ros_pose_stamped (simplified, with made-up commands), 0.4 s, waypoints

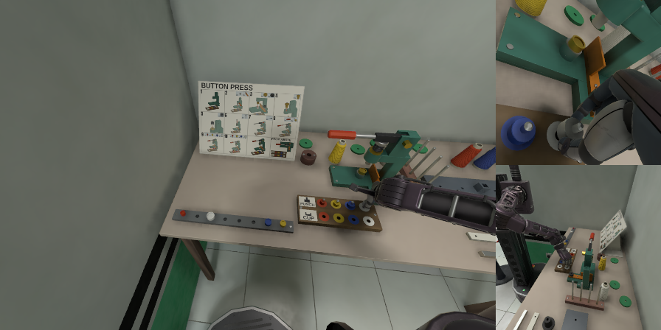R 406 -440 49, 0 -2 -100, 71 -70 1, 12, tips 13 22 104, 13 54 105, 6 38 53, -8 35 48, -18 34 43. Base. Camera 128 -15 602, 66 -9 -74, -14 -99 0
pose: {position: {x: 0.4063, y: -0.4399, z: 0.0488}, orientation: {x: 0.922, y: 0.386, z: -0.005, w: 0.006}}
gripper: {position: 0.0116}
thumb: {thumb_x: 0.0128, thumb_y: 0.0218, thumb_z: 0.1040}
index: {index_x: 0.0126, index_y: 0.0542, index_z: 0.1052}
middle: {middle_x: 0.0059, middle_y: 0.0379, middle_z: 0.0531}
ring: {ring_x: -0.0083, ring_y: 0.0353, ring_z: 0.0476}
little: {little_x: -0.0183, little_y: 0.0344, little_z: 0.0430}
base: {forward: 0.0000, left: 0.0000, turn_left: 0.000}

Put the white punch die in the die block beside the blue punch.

pose: {position: {x: 0.4061, y: -0.4398, z: 0.0395}, orientation: {x: 0.922, y: 0.386, z: -0.005, w: 0.006}}
gripper: {position: 0.0000}
thumb: {thumb_x: 0.0135, thumb_y: 0.0311, thumb_z: 0.1017}
index: {index_x: 0.0138, index_y: 0.0453, index_z: 0.1028}
middle: {middle_x: 0.0059, middle_y: 0.0380, middle_z: 0.0531}
ring: {ring_x: -0.0083, ring_y: 0.0355, ring_z: 0.0476}
little: {little_x: -0.0179, little_y: 0.0341, little_z: 0.0432}
